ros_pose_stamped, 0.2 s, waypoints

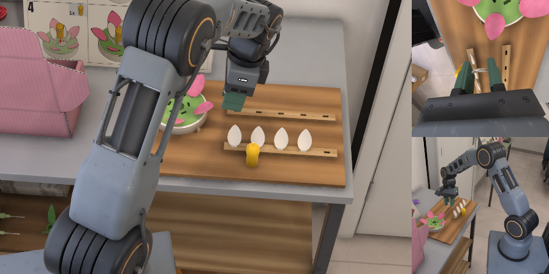R 435 -264 120, -6 21 -98, 97 -22 -11, 27. Camera -421 -69 1069, 63 -10 -77, -17 -99 0
pose: {position: {x: 0.4354, y: -0.2640, z: 0.1202}, orientation: {x: -0.779, y: -0.618, z: -0.041, w: 0.102}}
gripper: {position: 0.0265}

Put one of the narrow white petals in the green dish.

pose: {position: {x: 0.4690, y: -0.1941, z: 0.1148}, orientation: {x: -0.524, y: -0.824, z: -0.079, w: 0.200}}
gripper: {position: 0.0177}
